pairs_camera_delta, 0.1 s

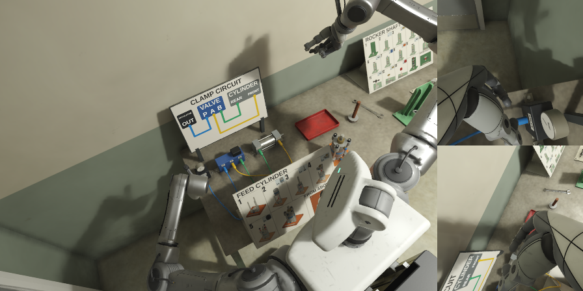R 321 -339 953, -70 34 63, 66 -3 75, 12, tips 16 30 122, 18 71 123, 7 47 80, -11 43 71. L -82 168 1238, 34 -24 91, 57 -71 -41, 12, tips 16 -31 122, 18 -70 123, 7 -47 80, -11 -44 71. Base. Camera 1990, -17 -55 -82

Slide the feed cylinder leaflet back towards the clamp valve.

R: position x=+0 y=+0 z=+0 rotation rx=+0.0 ry=+0.0 rz=+0.0 grip=+1 thumb thumb_x=+0 thumb_y=+0 thumb_z=-1 index index_x=+0 index_y=+0 index_z=+0 middle middle_x=+0 middle_y=+0 middle_z=+0 ring ring_x=+0 ring_y=+0 ring_z=+0 | L: position x=-1 y=+1 z=-11 rotation rx=-1.4 ry=-1.3 rz=+1.8 grip=+1 thumb thumb_x=+0 thumb_y=+0 thumb_z=+0 index index_x=+0 index_y=+0 index_z=-1 middle middle_x=+0 middle_y=+0 middle_z=+1 ring ring_x=+0 ring_y=+0 ring_z=+0 | base forward=+0 left=+0 turn_left=+0.0
